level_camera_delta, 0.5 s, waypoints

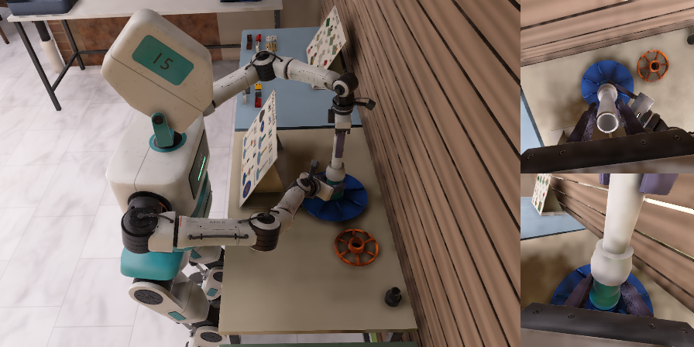R 228 1127 1072, 58 53 62, 73 0 -68, 60. L 225 957 1069, 0 100 0, -8 0 -100, 48. Base. Camera 1212, -3 71 71, 100 5 0

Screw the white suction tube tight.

R501501499500500500490 L500500500500374500500 B500500500
